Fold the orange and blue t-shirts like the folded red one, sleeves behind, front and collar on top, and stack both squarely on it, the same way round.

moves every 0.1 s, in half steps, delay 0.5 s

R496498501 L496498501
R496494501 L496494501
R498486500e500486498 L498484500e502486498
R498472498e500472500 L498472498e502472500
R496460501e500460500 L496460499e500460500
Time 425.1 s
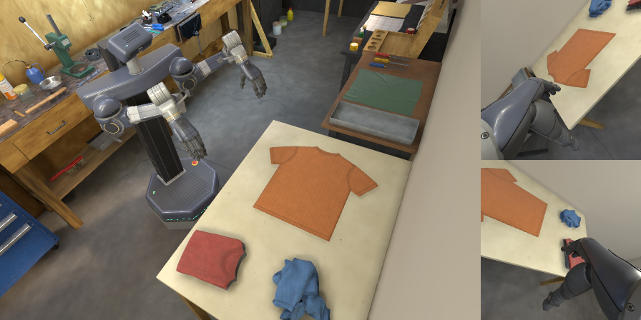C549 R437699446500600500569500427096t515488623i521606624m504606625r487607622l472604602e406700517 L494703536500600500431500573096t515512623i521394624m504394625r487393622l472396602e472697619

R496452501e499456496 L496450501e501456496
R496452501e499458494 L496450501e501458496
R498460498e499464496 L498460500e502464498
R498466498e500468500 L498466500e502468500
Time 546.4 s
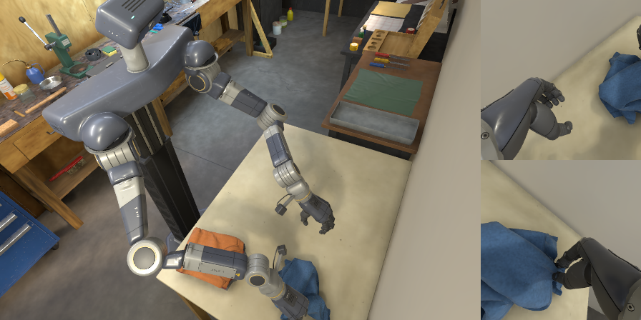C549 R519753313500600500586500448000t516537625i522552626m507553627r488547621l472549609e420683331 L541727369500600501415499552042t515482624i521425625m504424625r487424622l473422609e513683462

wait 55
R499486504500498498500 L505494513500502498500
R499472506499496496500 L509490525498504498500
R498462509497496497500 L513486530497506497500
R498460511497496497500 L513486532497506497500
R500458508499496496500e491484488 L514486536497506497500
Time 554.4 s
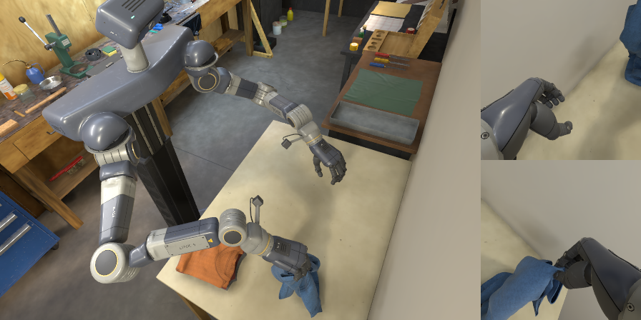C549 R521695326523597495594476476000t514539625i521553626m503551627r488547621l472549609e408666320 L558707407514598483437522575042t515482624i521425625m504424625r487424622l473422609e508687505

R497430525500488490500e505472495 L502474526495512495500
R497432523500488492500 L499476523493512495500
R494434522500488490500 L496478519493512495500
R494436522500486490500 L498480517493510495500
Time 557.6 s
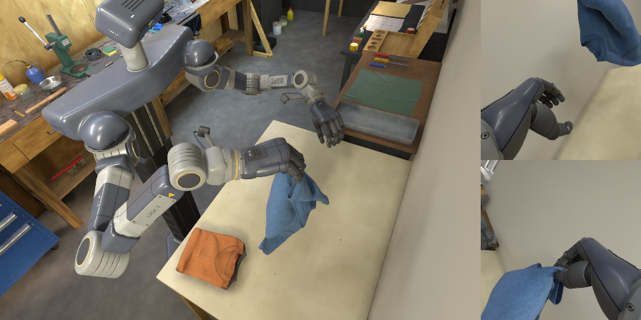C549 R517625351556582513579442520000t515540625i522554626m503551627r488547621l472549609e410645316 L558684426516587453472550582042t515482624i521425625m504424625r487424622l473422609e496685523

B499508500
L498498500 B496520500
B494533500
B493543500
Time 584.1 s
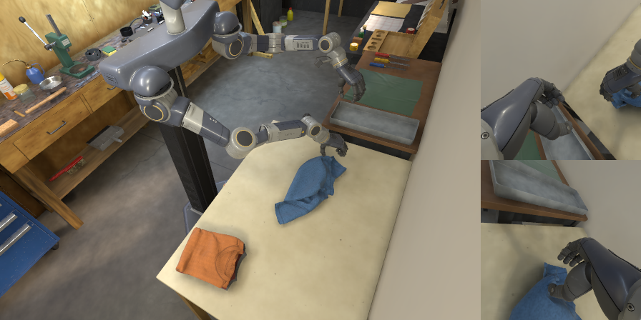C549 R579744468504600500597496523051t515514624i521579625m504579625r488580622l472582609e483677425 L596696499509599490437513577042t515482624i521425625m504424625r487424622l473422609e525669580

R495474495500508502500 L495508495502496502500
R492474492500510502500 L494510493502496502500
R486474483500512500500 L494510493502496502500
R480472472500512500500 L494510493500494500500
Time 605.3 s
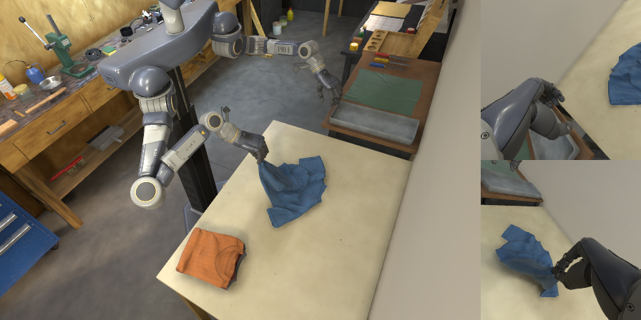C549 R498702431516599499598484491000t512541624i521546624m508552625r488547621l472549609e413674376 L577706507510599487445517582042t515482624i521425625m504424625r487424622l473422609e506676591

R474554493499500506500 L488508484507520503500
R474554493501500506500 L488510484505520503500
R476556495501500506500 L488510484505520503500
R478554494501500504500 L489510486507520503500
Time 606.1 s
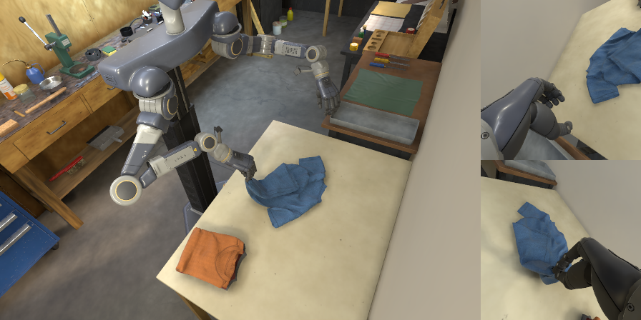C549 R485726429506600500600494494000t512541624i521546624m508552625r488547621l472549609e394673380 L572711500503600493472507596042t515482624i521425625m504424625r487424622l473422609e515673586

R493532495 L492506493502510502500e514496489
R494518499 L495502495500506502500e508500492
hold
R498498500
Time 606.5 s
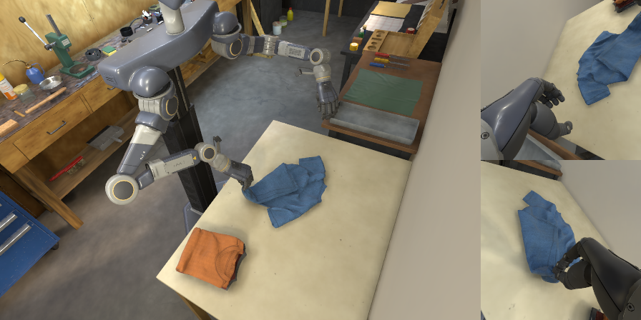C549 R481738428502600500600498495000t512541624i521546624m508552625r488547621l472549609e390675383 L570713497501600497486503599042t515482624i521425625m504424625r487424622l473422609e520673583

hold
hold
R496498501t508537480i497481490 L493502495502508500500m500499500r500501500l500501500
R494498501t506525488i499491495m497494496r499507501l498506501 L489506488502516500500t500495499i500502500m500501500
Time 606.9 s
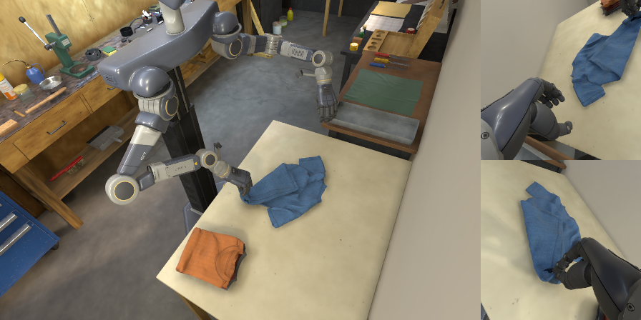C549 R480745427501600500600499495000t512541624i521546624m508552625r488547621l472549609e390676384 L569714495500600499493501600042t515482624i521425625m504424625r487424622l473422609e522671581

R492498502500502502500t504500498i501513502m497508499r499515501l498515501 L486510485502520500500t500499500i500501500
R492498502t503481501i501525502m498516500r500524502l499524501 L484510483502522500500t500495500i500502500
R492496502500502500500t503475501i497527501m498521500r500517500l501519500 L483512479503526497500t500501500i500499500
R490496502t501477501i498519499r501509499 L483512479503528497500
R490498502500502500500t500491500i498508499m499508500r501507499l502506499 L481512478502528500500
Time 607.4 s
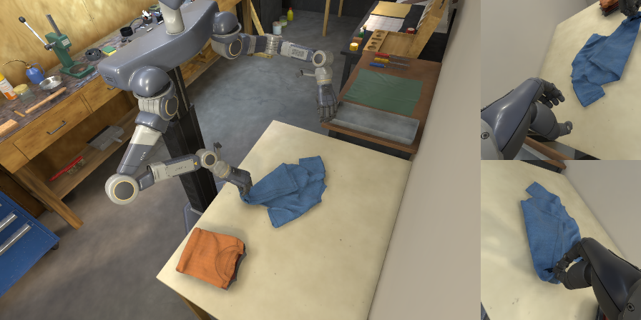C549 R480744427501600500600499495000t512541624i521546624m508552625r488547621l472549609e389676384 L569715495500600500496500600042t515482624i521425625m504424625r487424622l473422609e523671581

R492498502m500501500 L481512478502526500500e523494475
R492496502500502500500r500504500 L483512479504526499500
R490496502 L484512483504524499500
Ri500499500 L484510485502520500500
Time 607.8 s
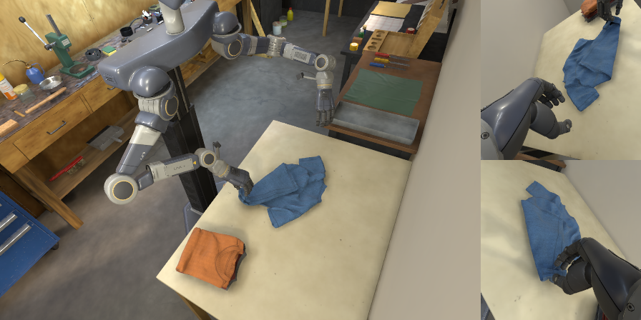C549 R478744427500600500600500493024t515528624i523567626m505567625r487568623l470571611e388676384 L566717491501600502513498599037t515478624i521427625m504425625r488425622l473423609e526672577

R494498501500502500500 L489506488502516500500
L492502493
L498500498500502500500
L498500500
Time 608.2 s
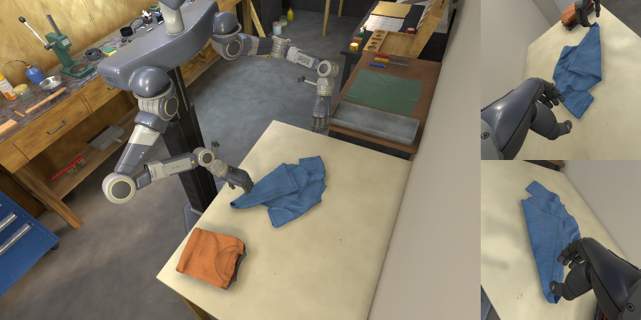C549 R477743427500600500600500492041t515519624i521575625m504574625r488575622l472577610e387676385 L562720486502600504533496594040t515480624i521425625m504425625r488425622l473423609e531671571

hold
L498498500
hold
R498494500 L495500495500504498500
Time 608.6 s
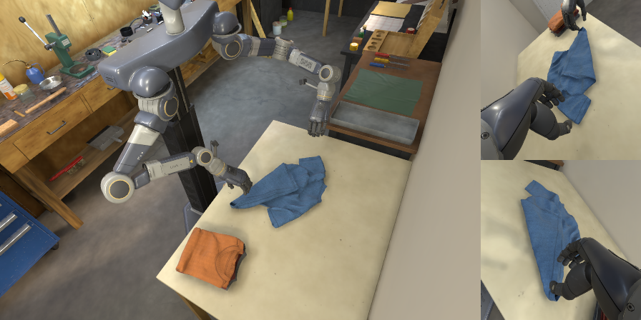C549 R476743427500600500600500491040t515519624i521574625m504574625r488575622l472577610e386676386 L560722483503600505544494589040t515480624i521425625m504425625r488425622l473423609e533671567

R498482498500504500500 L489504486500510498500
R497474497500508500500 L481508478502514498500
R499472496500508500500 L478508472502518498500
R503470493500508500500 L477510468502520498500
R504468491500510500500 L477512468502522498500e519494463
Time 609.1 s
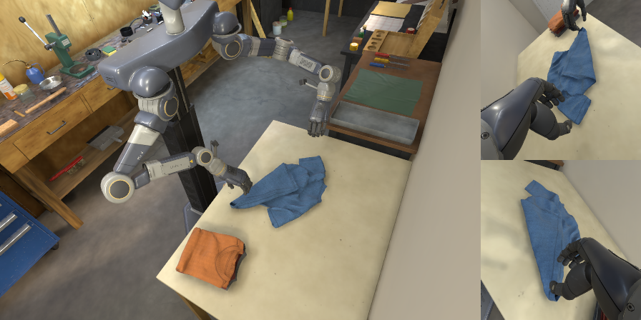C549 R476743427500600500600500491040t515519624i521574625m504574625r488575622l472577610e386676386 L560722483503600505545494589040t515480624i521425625m504425625r488425622l473423609e533671567

R506470490500512500500 L474512467503524497500e520492461
R508472490500512498500 L474512467503524497500e517496457
R512474489500512498500 L475514469502526498500e515498458
R516476488500512500500 L475514469502528498500
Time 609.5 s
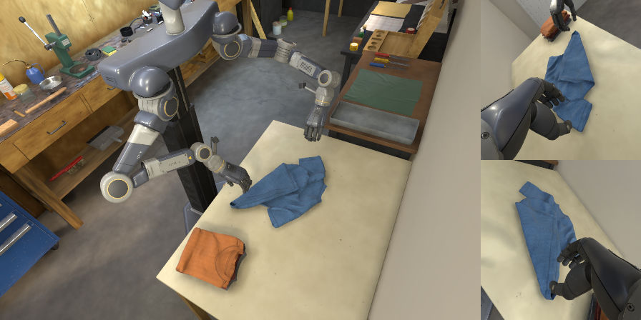C549 R476737426499600500599501486040t515519624i521574625m504574625r488575622l472577610e385675386 L557724477505600505555493583040t515480624i521425625m504425625r488425622l473423609e536672563

R516482488500512500500 L477514470503528497500
R517486486500514500500 L480514474503528497500
R519490486500516500500 L483516479502528498500
R522496487500518500500 L486516483502528498500
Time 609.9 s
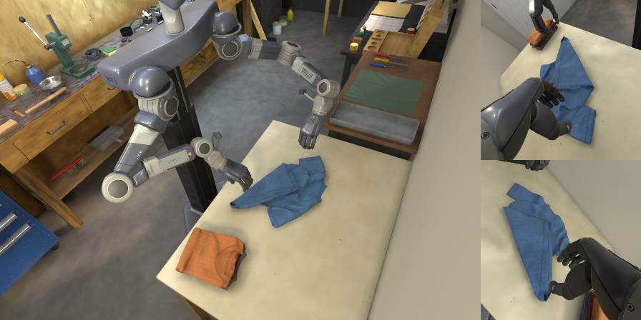C549 R478731424500600500597500477040t515519624i521574625m504574625r488575622l472577610e386676386 L552727470508599507569490572040t515480624i521425625m504425625r488425622l473423609e539671555

R526502486498524500500 L487516486502526498500
R531504483498528500500 L489516488500524500500
R533510483500530500500 L492516490500524500500
R537514482500530498500 L492514492500524500500
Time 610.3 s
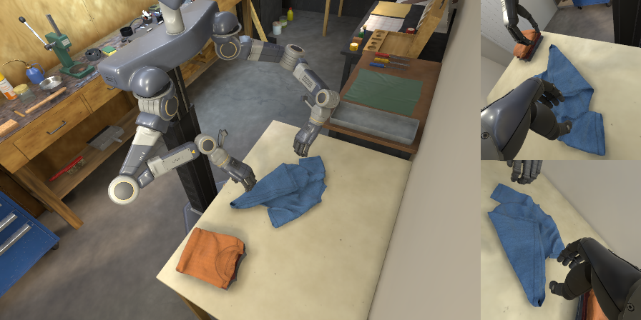C549 R482727421500600501594500467040t515519624i521574625m504574625r488575622l472577610e390680386 L547730463511599507583487554040t515480624i521425625m504425625r488425622l473423609e542670545

R539518481498528498500 L492514492500522500500e502496471
R541522481498528500500e550534522 L492514493500522500500e502496473
R541524481500526500500 L492514493500520500500e499498476
R541526481500524500500 L495514495500518500500
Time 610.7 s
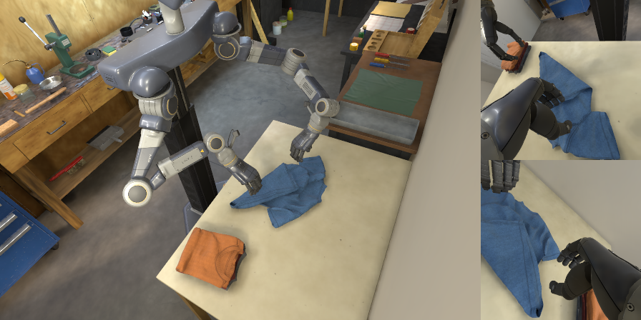C549 R489728417500600501586501450040t515519624i521574625m504574625r488575622l472577610e397689390 L545734460513599505592486537040t515480624i521425625m504425625r488425622l473423609e543671537

R539526483500524498500 L495512497500518500500
R537526484500522498500 L496510499500518500500
R533526485498518500500 L496508501500516500500
R530524487498516500500 L498508500498512498500
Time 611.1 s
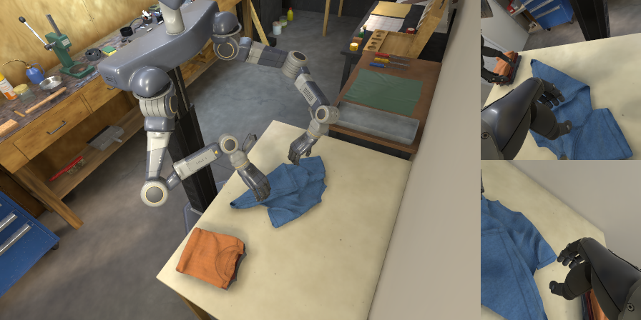C549 R498732412500600500573500432040t515519624i521574625m504574625r488575622l472577610e408698395 L544738458514599503597486520040t515480624i521425625m504425625r488425622l473423609e543670531

R521518491500512498500 L498506500500508498500
R507506496500506498500 L498502502500504500500
R500500500
hold
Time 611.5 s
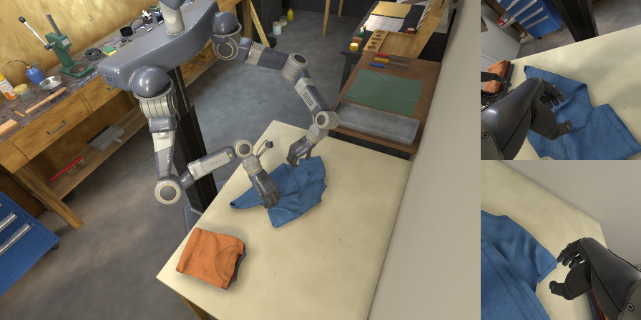C549 R507739408500600501560501420040t515519624i521574625m504574625r488575622l472577610e417703401 L543741457514599501599486507040t515480624i521425625m504425625r488425622l473423609e543671526

hold
hold
hold
R498498502
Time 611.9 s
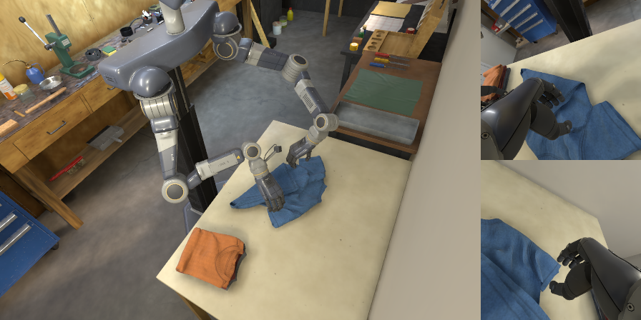C549 R511742406500600500554500416040t515519624i521574625m504574625r488575622l472577610e422704402 L543742457514599500599486501040t515480624i521425625m504425625r488425622l473423609e542671525

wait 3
B504502500
B513507500
L502500502 B526514500
R508502500 B535518500
B538519500
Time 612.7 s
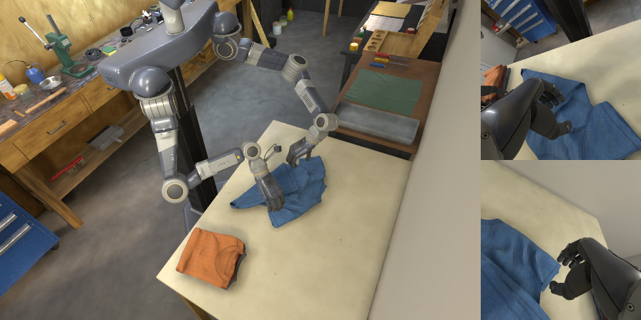C549 R511742407500600500554500416040t515519624i521574625m504574625r488575622l472577610e422704403 L543742457514599500599486502040t515480624i521425625m504425625r488425622l473423609e542671525

B533517500
B522512499
B508505499
hold
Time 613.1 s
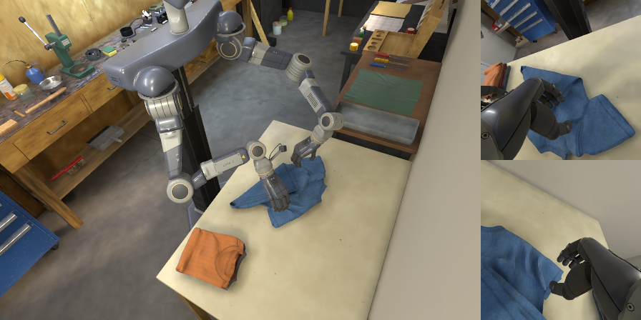C549 R518741406501600500554500416040t515519624i521574625m504574625r488575622l472577610e429704402 L551741456515599500599485501040t515480624i521425625m504425625r488425622l473423609e549671524

hold
hold
hold
hold
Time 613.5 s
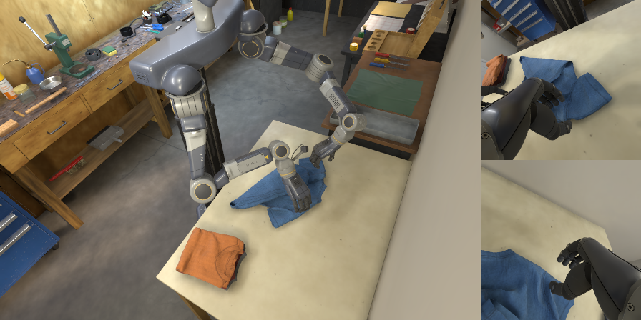C549 R535742405499600500554501416040t515519624i521574625m504574625r488575622l472577610e445704401 L568743455513599500599487501040t515480624i521425625m504425625r488425622l473423609e565671523

hold
hold
hold
hold
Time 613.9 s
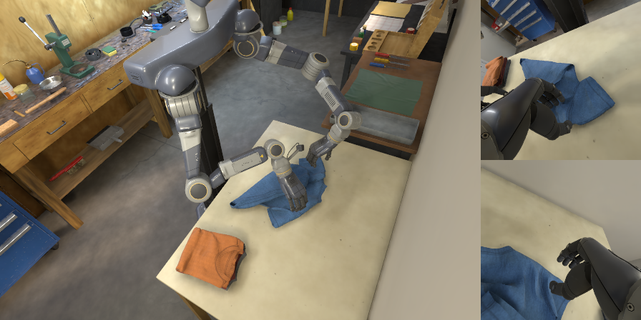C549 R532741405500600500554500416040t515519624i521574625m504574625r488575622l472577610e444704401 L564741455514599500599486501040t515480624i521425625m504425625r488425622l473423609e565671523

R500510502 L500510502500500502500
R503522503 L500520502499500506500
R501528504 L498528502500500508500
R501530504498500498500 L498532502500500508500
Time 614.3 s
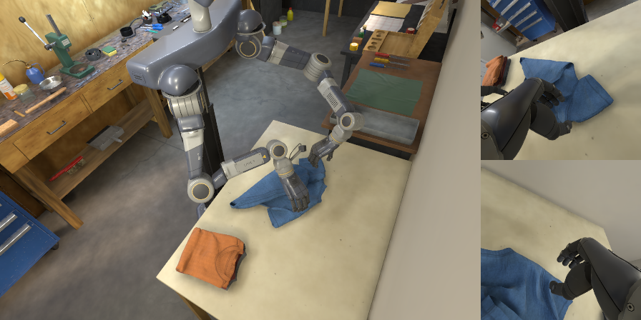C549 R533742405500600500554500416040t515519624i521574625m504574625r488575622l472577610e445704401 L566742455514599500599486501040t515480624i521425625m504425625r488425622l473423609e565671523

R499534506 L498534502500500508500
R499536506498500498500 L498534502500500510500
R501536504 L501534504500500510500
R501534506e503502503 L500534502500500508500
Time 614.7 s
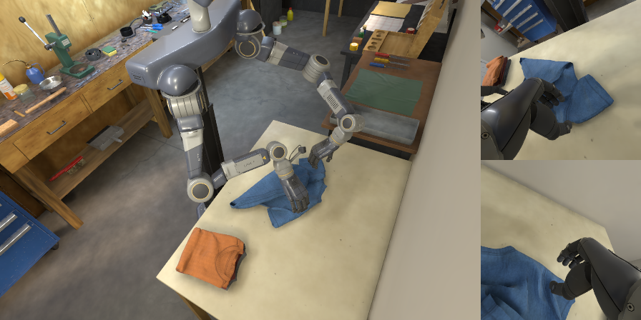C549 R533745406500600500554500416040t515519624i521574625m504574625r488575622l472577610e445704402 L566745455511599500599489501040t515480624i521425625m504425625r488425622l473423609e564672522

R501528506500500498500e504500501 L498530502499500506500
R501522504 L498522502501500506500
R498512502 L498510502
hold
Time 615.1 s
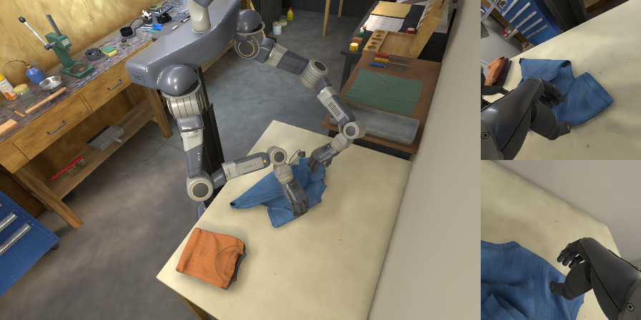C549 R534753406501600499554498416040t515519624i521574625m504574625r488575622l472577610e444706404 L566753456504600500600496501040t515480624i521425625m504425625r488425622l473423609e562676518

hold
R498500500 L498500502
R498502500 L498502502
R498504500 L498504502
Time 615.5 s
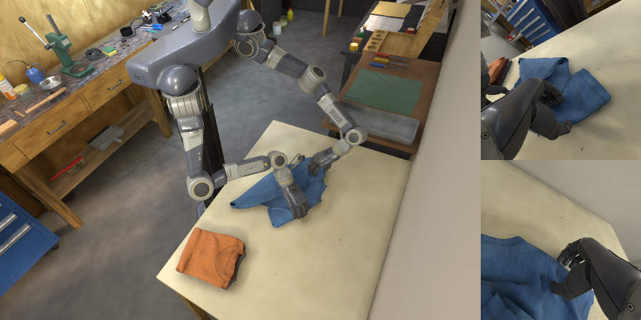C549 R534759407501600498554498416040t515519624i521574625m504574625r488575622l472577610e444706405 L566759456498600501600502501040t515480624i521425625m504425625r488425622l473423609e559679513

R498506500 L498504500
R498506502 L498504500
R498504502 L496504501
R498504502 L497504503
R498506500 L498504502
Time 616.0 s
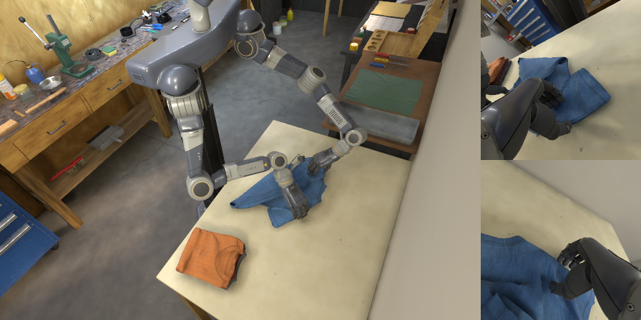C549 R534759407501600498554498416040t515519624i521574625m504574625r488575622l472577610e443706406 L566759456498600501600502501040t515480624i521425625m504425625r488425622l473423609e559679512

R498506500 L498504500
R498508500 L498504500
L498506502m500500501
hold
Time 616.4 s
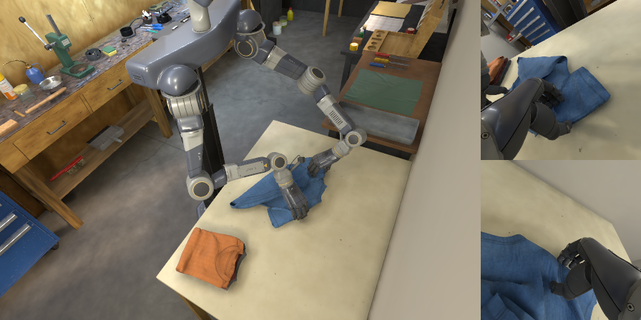C549 R534761407502600498554498416040t515519624i521574625m504574625r488575622l472577610e443707406 L565761456498600501600502501040t515480624i521425625m504425625r488425622l473423609e558679512

R498508500498500500500 Lt500500501
Rt501500501 Li500500501
hold
Rt501503500i500497500m500496500r500496500l500497500 Lt500496500i500503500m500504500r500505500l500503500
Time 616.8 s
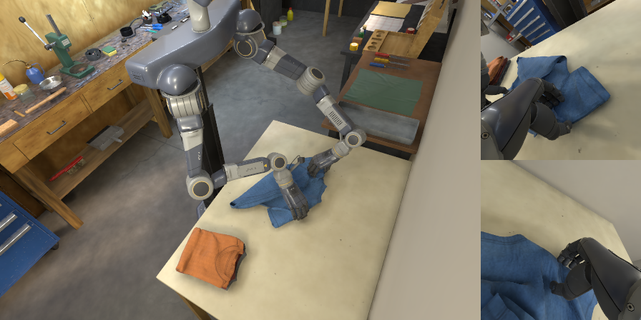C549 R534761407502600499554498416040t515519624i521574625m504574625r488575622l472577610e443707406 L565761456498600500600502501040t515480624i521426625m504426625r488425622l473423609e558679511

R498506498t501505500i500496500r500495500 L500506500t500495500i500506500m500505500l500504500
Rm500496500r500495500l500497500 Lt500494500r500505500l500504500
Ri500496500m500496500r500495500l500496500 L498504502i500506500m500505500r500505500l500504500
Rt500505500i500496500m500496500r500495500 Lt500494499i500506499m500505500r500505500l500505500
Rm500496500r500495500l500496500 Lt500494499i500506499m500505500r500506500l500505500
Rt500505500i500496500m500496500r500495500l500495500 Li500505500m500505500r500506500l500505500
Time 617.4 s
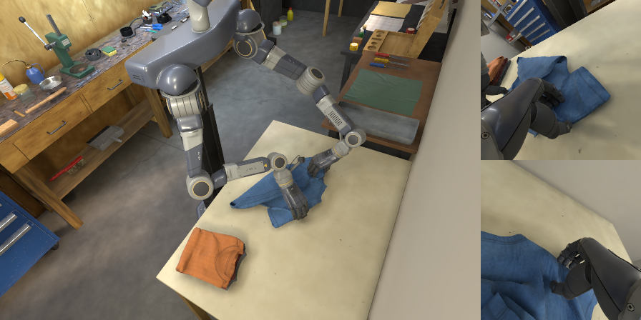C549 R534761407501600499554498416038t515520624i521573625m504572625r488573622l472575610e444707406 L565761456498600500600502501038t515480625i521427626m504428625r488427622l472425609e558679511

Rt500506500i500496500m500496500r500495500l500495500 L500504502t500496500i500504500m500504500r500506500l500505500
Rm500496500r500495500l500494500 Lt500497500i500504500m500504500r500506500l500505500
Rt501506500i500496500m500495500r500495500l500494500 L502506502t500497500i500505500m500504500r500506500l500506500
Rt501507499i500496500m500495500r500495500l500494500 Lt500496500m500504500r500506500l500506500
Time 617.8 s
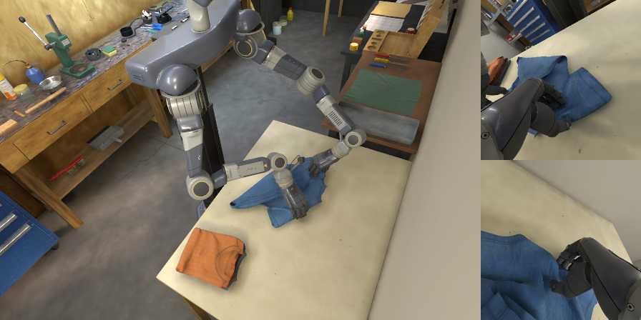C549 R534761407501600499554498416031t515522625i521568625m504567625r488566622l472571610e444707406 L565761456498600500600502501026t515475624i521434625m504434625r488434622l472430609e558679511

Rt501507499i500496500m500495500r500494500l500494500 Lt500496500i500505500m500504500r500506500l500506500
Rt500507500i500496500m500495500r500494500l500494500 Lt500496500i500506500m500504500r500506499l500506500
Ri500496500m500495500r500494500l500494500 L502504502t500496500m500504500r500506499l500506500
Rt500503500i500496500m500495500r500494500l500494499 Lt500495500i500501499m500504500r500506500l500506500
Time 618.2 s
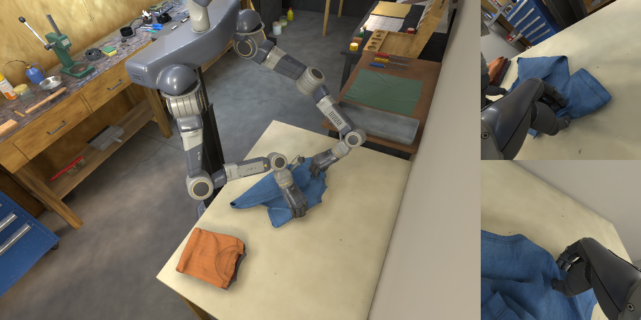C549 R534761407502600499554498416023t514525625i521563625m504562625r488560622l472565610e444707406 L565761456498600501600502501017t515470624i521438625m504439625r487441622l472437609e558679511

Rt500500499i500495500m500495500r500494500l500494499 Lt500495500m500505500l501506500
R498506498i500495500m500495500l501495500 L500506502t500494500i500499500m500505500
Ri500495500m500495500 Lt500493499i500499500m500505500
R498504500i500494500m500495500 Lt500493499m500501500
